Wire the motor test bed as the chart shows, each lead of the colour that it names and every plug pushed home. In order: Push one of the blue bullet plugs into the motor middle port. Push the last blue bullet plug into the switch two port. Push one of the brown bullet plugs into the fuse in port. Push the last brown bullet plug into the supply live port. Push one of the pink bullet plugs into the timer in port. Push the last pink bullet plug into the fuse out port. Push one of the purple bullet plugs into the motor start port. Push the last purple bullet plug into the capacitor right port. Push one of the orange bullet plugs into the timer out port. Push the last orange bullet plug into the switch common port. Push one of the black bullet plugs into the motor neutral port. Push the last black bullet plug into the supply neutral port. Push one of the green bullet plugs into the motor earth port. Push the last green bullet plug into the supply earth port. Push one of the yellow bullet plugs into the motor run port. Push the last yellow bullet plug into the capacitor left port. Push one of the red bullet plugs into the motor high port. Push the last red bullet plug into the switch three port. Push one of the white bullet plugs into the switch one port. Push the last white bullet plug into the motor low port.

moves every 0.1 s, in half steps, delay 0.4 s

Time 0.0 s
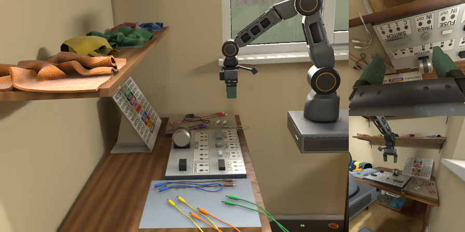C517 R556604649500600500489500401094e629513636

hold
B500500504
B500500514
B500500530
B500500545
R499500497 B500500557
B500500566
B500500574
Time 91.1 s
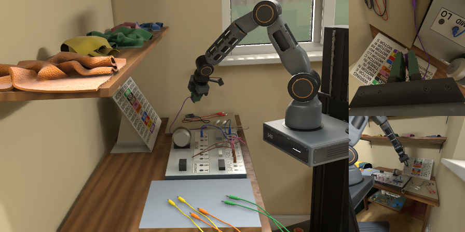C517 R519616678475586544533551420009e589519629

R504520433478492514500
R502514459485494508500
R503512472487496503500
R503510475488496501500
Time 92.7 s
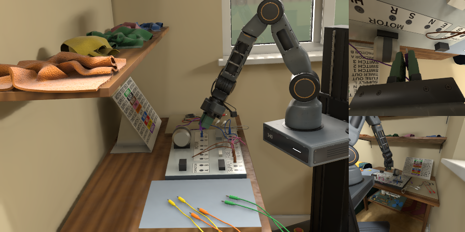C517 R523632628448583481542505409009e591518623

hold
hold
R500500500
R499502502
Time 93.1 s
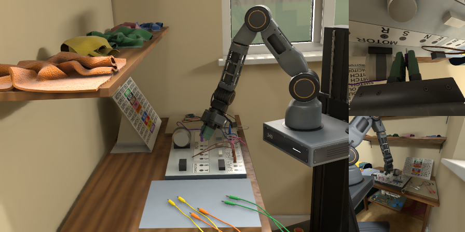C517 R523643627451584476544500410009e581524627

R498512504
R496522507502502501500
R497526505
R499522502
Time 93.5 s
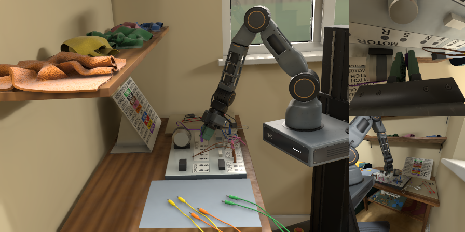C517 R523643627451584476544500410009e580524628

R500520500
R500520500
R500524500
R500528500500500500500
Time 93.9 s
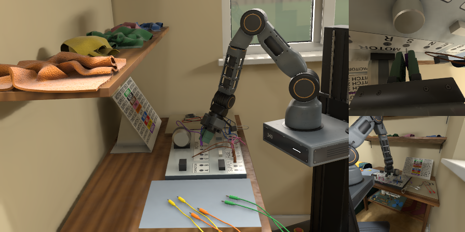C517 R522648628450584477543501410009e577527629

R502522501
hold
hold
R500504500
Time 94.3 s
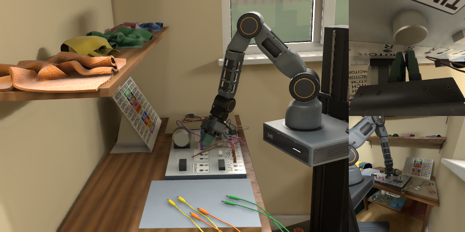C517 R522651628449583476543501410009e573530630

R500500500502500496510
R500500500502500496508
hold
hold
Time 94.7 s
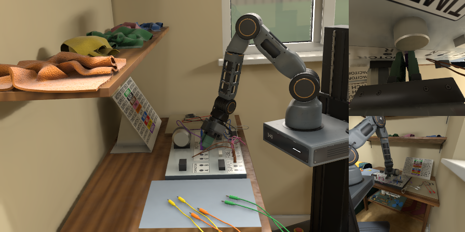C517 R522653628449582476543501410009e572531631

R500500500500500500500
hold
R502498501
R505492503
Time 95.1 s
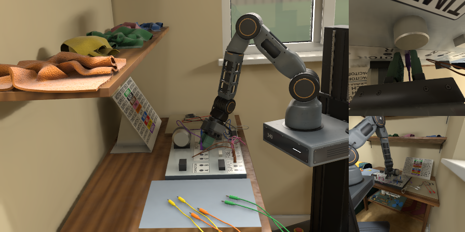C517 R522653628450583477543501410017e572531630

R511480505
R525452517508504502500
R538430532518506500500
R534430544528508498500
R521446548534508494500
R508456551537510489500
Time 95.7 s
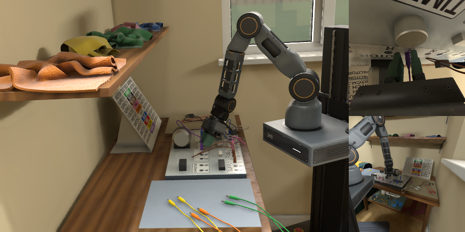C517 R523651629450583477543501410017e574529630

R506460552537510489500
R500468545529508490500
R499482529520504492500
R499488520513502491500
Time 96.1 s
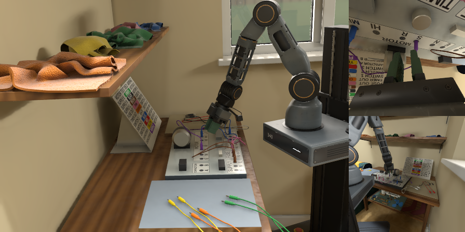C517 R530638637450587494539516409017e590519626

R502488519511502492500
R501486521511502492500
R500486527512502490516
R499486542515504483500
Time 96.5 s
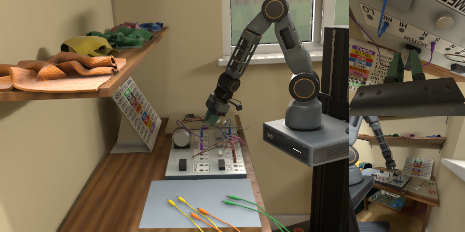C517 R531631645457589515536532412017e595516623

R498486557520506474500
R499490564520504468500
R499494566520504463500
R498496568517504461500
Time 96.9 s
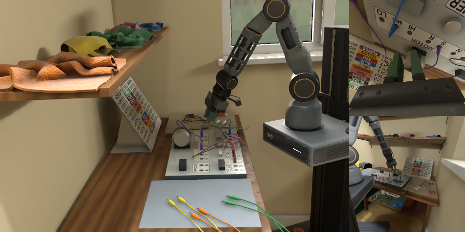C517 R531629649463590522537536414017e597515622

R498498568514504462500
R499498569512502461500
R499498566511502461500
R498496568511502461500
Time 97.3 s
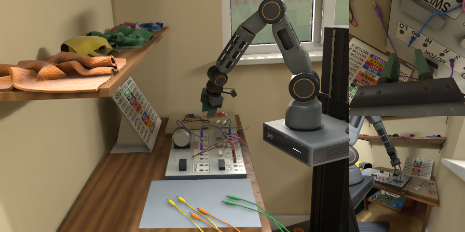C517 R531626662483592535542539418033e592517625

R497498565509502460500
R498502564509502460500
R499508562508504462500
R498518559508502462500
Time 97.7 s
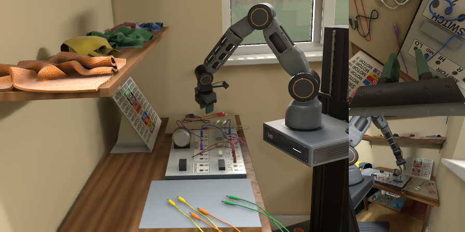C517 R531626676510590543551532420033e583523630

R498528555506502461500
R497550543504502460500
R498568530503502462500
R499578515503500468500
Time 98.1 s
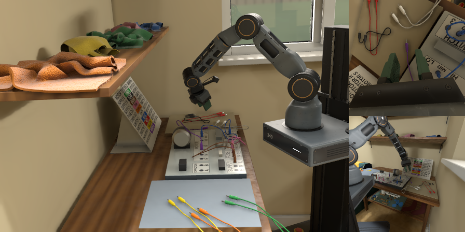C517 R531626689535581547557521420033e572533637

R498580504502500479500
R499564497501500489500
R500544496
R501520498
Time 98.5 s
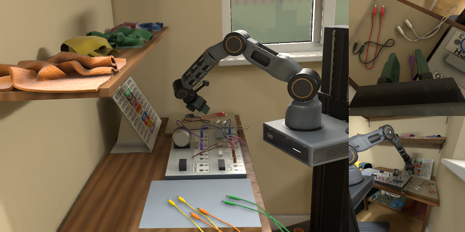C517 R530635699558566548559506420033e561551644

R501508498
R500500500498500499500
hold
R500500500
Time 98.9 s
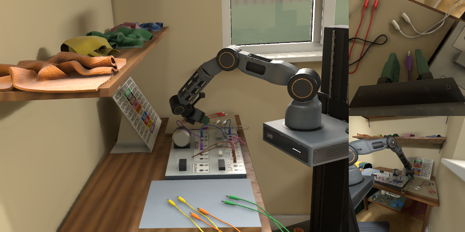C517 R530649699565560548559500420033e555564646

R500502500500502500483
R499510502501512503500
R500518504501522503500
R500522504499518502500
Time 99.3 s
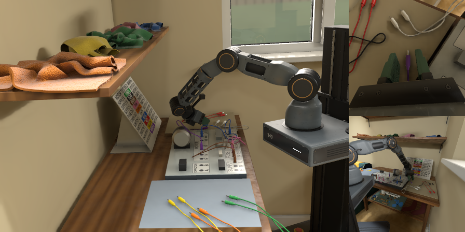C517 R530650699565560547560499420033e555565646

R499520502
R500514500
R500510500
R500506500
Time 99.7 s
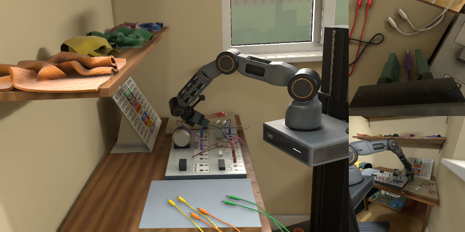C517 R530652699568560542553500415033e555569647

hold
hold
R500502500500500500483
hold
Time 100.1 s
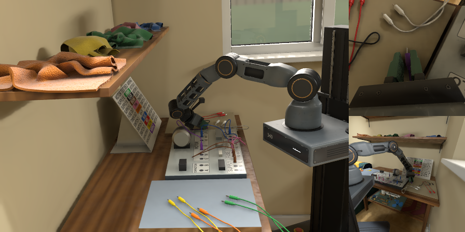C517 R530655699569561540550500414016e554572648

hold
hold
hold
hold
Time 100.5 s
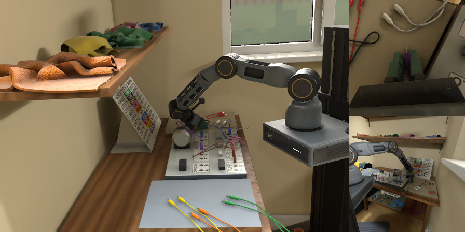C517 R530655699569561540550500414016e554572648

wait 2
R503482504501500498500
R503458508501498498500
R497424510496492500500
R492404507489486499500
R489400495480480499500
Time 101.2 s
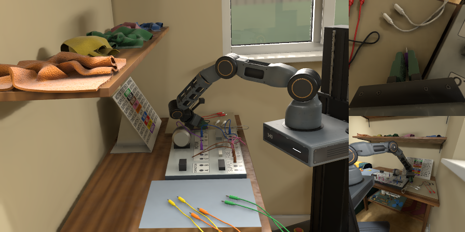C517 R530655699569561540550500414009e554572648

R488412479474478498500
R487436462470476497500
R484454452470476497500
R485470446470476498500
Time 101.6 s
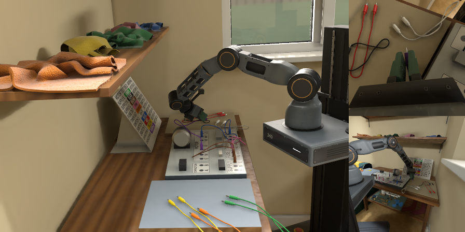C517 R529641701567562542555497417009e557562647

R485476439470478498500
R487484436468478497500
R487488436470476498500
R486490433469476500500
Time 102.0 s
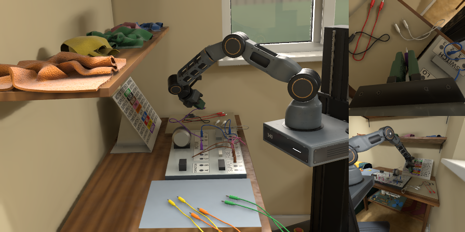C517 R527627694560569540568481430009e561549642

R489492432469478500500
R488496429469478500500
R490498430470476498500
R491498428470476498500
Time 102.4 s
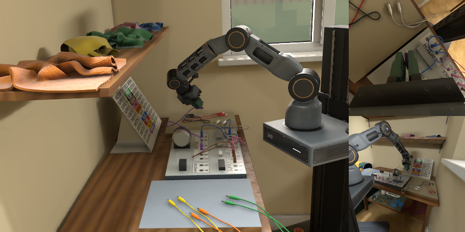C517 R524623681555577534579466448009e564542637

R489498428469476500500
R491500428469478500500
R492500427469478500500
R492500427469478500500
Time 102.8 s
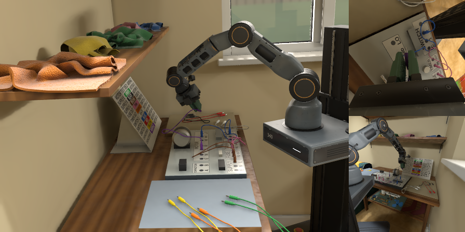C517 R521622667550583525586457471009e565538631

R494500426469476500500
R494500426469476500500
R494500426469476500500
R493502428469476500500
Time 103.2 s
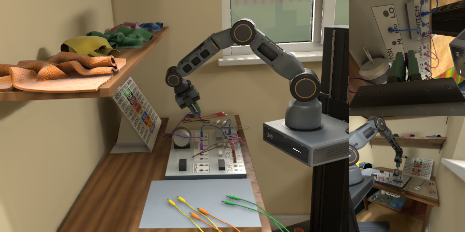C517 R519622651546587514589454496009e566536627

R493502428469476500500
R496504427470478501500
R497504425470478503500
R496506427468476502500
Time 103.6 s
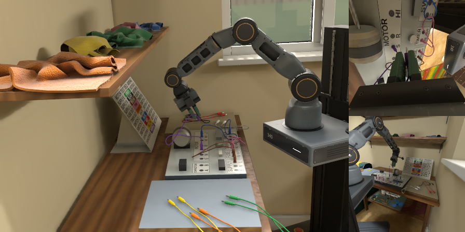C517 R518622636545589502587456522009e567534622

R497506429469476500500
R497510429469476500500
R498512428470478503500
R499516430470478503500
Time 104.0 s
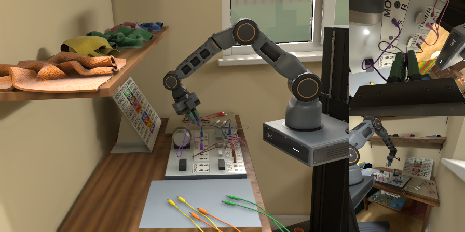C517 R516623620544589491582464545009e566535618

R499518430470476503500
R501530431468476502500
R501542436470478501500
R501560458479484501500
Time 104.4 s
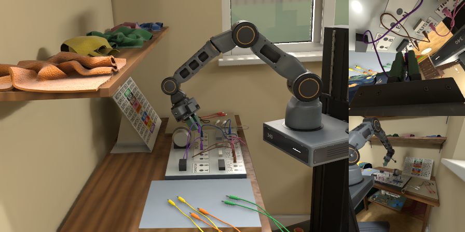C517 R516625605546586479572477566009e564537614

R501570480488492501500
R502562496
R501542503
R501520503
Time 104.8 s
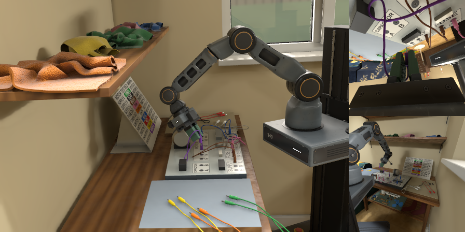C517 R516631591550581469559495580009e560542610

hold
hold
hold
R496510503496500503500
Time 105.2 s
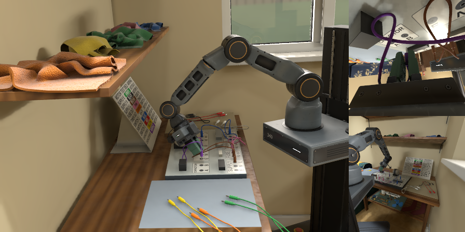C517 R516643589551579466556499583009e555549609

R496518504496500504500
R496522503
R499518502
R500516500
R500514500
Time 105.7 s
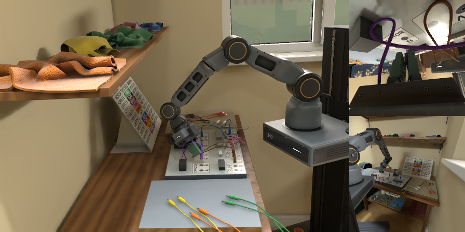C517 R515644589550580466556500583009e555550609

R500510500
hold
hold
hold
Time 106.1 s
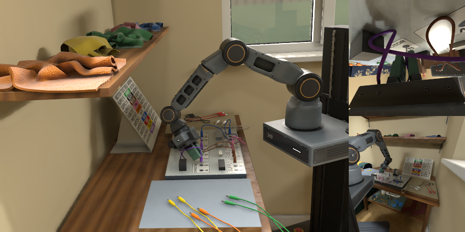C517 R515648589549580465556502583009e553552609

R500508500
R500516500
R500522500
R500522500
hold
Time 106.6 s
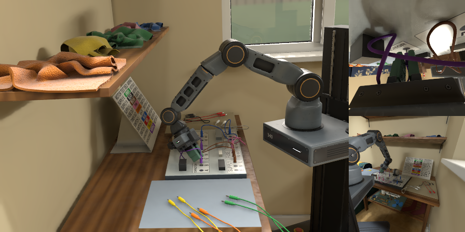C517 R515649589549580465556502583009e553553609

hold
hold
R500504500
R500500500501500503510
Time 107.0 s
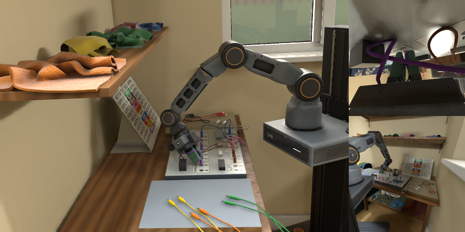C517 R515651589549579464556502583010e552555609

R500500500501500503508
hold
hold
hold
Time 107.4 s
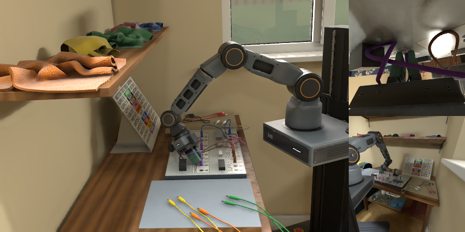C517 R515652589549580465556502583009e552555609

hold
R499496502
R493484510
R482468518502500501500
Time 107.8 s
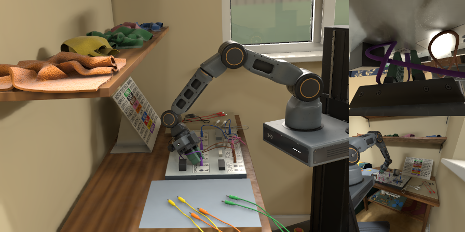C517 R515652589548580465556502583017e552554609

R470446512509500504500
R462428497515500510500
R466430465521502517500
R474444440525502521500
R480456423529500523500
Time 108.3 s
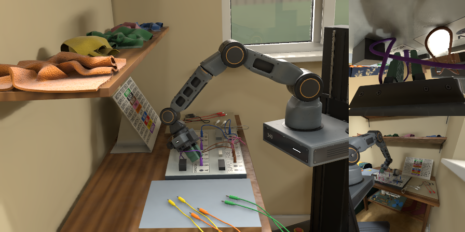C517 R513649591548580465557502582017e553553610

R483462418530500526500
R489472419528502525500
R492482420528502525516
R495492420527502527500
